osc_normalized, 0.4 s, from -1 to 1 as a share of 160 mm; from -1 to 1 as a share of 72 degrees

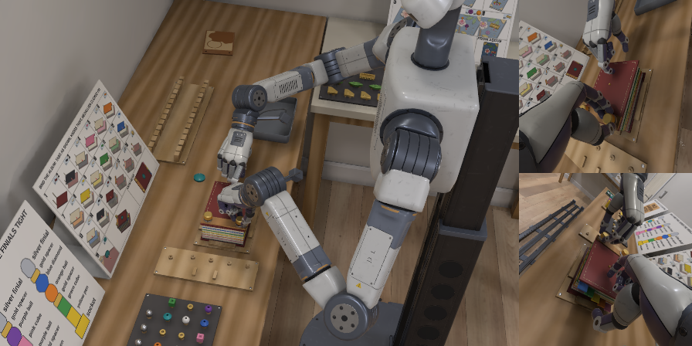R 449 -23 70, 1 17 -98, 9 98 18, 41, tips 15 8 117, 15 86 118, 6 43 74, -10 40 66, -21 39 60. L 416 125 90, 0 1 -100, -70 72 0, 12, tips 16 -32 124, 24 -60 125, 6 -59 123, -10 -41 58, -21 -40 53. Base. Camera 230 1342 1325, 9 -75 -66, -98 -17 6

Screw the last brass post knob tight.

[0.000, 0.000, 0.000, 0.000, 0.000, 0.000, 0.15, 0.000, 0.000, 0.000, 0.000, 0.000, 0.000, 0.000, 0.000, 0.000, 0.000, 0.000, 0.000, 0.000, 0.000, 0.000, -0.002, -0.001, 0.002, 0.000, -0.001, -0.622, 1.00, -0.005, 0.033, 0.011, 0.004, -0.018, 0.007, 0.001, -0.016, 0.008, -0.005, -0.013, -0.014, -0.003, -0.005, -0.008, 0.000, 0.000, 0.000]
